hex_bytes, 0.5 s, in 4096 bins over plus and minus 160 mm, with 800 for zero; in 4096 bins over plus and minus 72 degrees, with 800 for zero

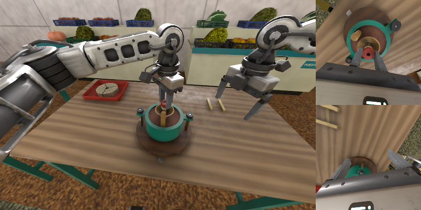R 260 242 279, 0 100 0, 37 0 -93, 110. L 28 258 311, 0 100 0, -51 0 86, 34. Base. Head 3 41. Camera 440, 0 66 75, 100 0 0

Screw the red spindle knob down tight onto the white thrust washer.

8008008008008008000007FD7FC802800800870958800800800800800
